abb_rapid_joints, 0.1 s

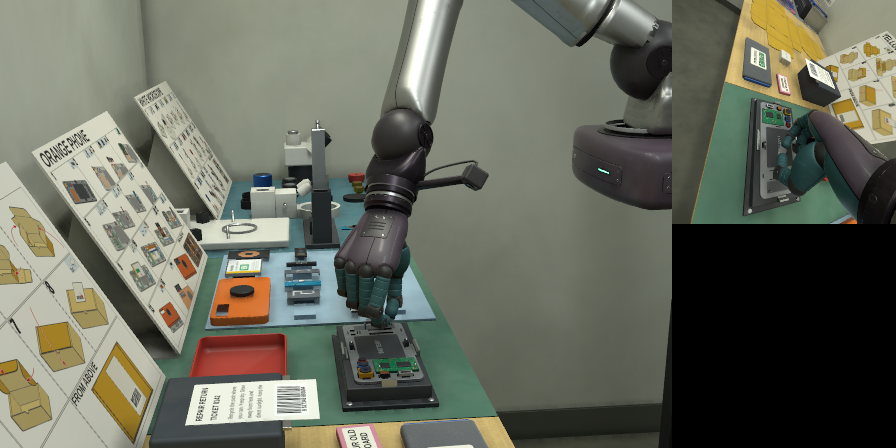R joints 7 56 37 104 -35 2 -20, 489 270 47, -1 0 -100, 44 90 -1, 3, tips 18 33 107, 18 57 109, 6 44 71, -10 40 63, -21 39 57. Torso joints 720. Base. Camera 590 1148 406, -5 -97 -25, -100 6 -2
MoveAbsJ [6.6,56.5,37.2,104.1,-34.6,2.2,-19.6], vmax, fine, tool0;
g_MoveTo 2.8;
Set_thumb [17.6,32.7,107.1];
Set_index [18.3,57.2,108.6];
Set_middle [6.5,43.8,70.5];
Set_ring [-9.7,40.3,62.9];
Set_little [-21.2,39.4,56.6];
Set_torso [720.1];
Set_base [0.0,0.0,0.0];

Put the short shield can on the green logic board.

MoveAbsJ [10.0,68.8,51.6,92.6,-38.7,19.1,-36.7], vmax, fine, tool0;
g_MoveTo 0.2;
Set_thumb [17.1,33.7,105.5];
Set_index [18.5,54.8,107.4];
Set_middle [6.4,43.7,70.7];
Set_ring [-9.7,40.4,63.3];
Set_little [-20.8,39.4,56.9];
